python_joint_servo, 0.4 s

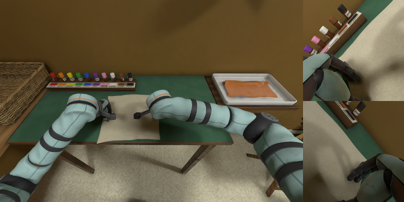R joints 75 32 -61 105 66 -109 111, 542 -8 13, 2 0 -100, 100 7 2, 43, tips 13 9 104, 18 60 106, 3 69 106. L joints 39 36 -19 121 61 -121 86, 527 196 13, 1 0 -100, -100 -7 -1, 38, tips 12 -11 105, 18 -55 106, 3 -68 105. Torso joints 145. Base. Head 0 34. Camera 214 1 471, 65 0 -76, 0 -100 0
right.servo_j([1.308, 0.564, -1.072, 1.841, 1.146, -1.904, 1.933])
right.gripper.move(0.043)
right.move_thumb(0.013, 0.009, 0.104)
right.move_index(0.018, 0.060, 0.106)
right.move_middle(0.003, 0.069, 0.106)
left.servo_j([0.684, 0.625, -0.336, 2.120, 1.066, -2.112, 1.501])
left.gripper.move(0.038)
left.move_thumb(0.012, -0.011, 0.105)
left.move_index(0.018, -0.055, 0.106)
left.move_middle(0.003, -0.068, 0.105)
torso.move(0.145)
base.move(0.000, 0.000, 0.000)
head.move(0.002, 0.599)

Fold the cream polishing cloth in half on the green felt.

right.servo_j([1.304, 0.562, -1.077, 1.836, 1.139, -1.897, 1.929])
right.gripper.move(0.007)
right.move_thumb(0.014, 0.033, 0.100)
right.move_index(0.018, 0.043, 0.101)
right.move_middle(0.003, 0.060, 0.104)
left.servo_j([0.681, 0.626, -0.339, 2.117, 1.058, -2.101, 1.495])
left.gripper.move(0.020)
left.move_thumb(0.014, -0.025, 0.103)
left.move_index(0.017, -0.043, 0.103)
left.move_middle(0.003, -0.062, 0.105)
